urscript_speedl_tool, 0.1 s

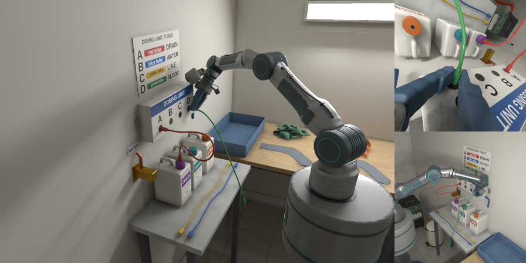R -28 513 1370, -48 79 -38, -34 -57 -75, 14. Base. Camera 1712, -1 43 90, 100 1 0

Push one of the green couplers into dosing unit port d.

speedl(in_tool([-0.031, 0.003, 0.008, 0.01, -0.09, -0.03]), a=5)
rq_move(255)
set_base([0.000, 0.000, 0.00])
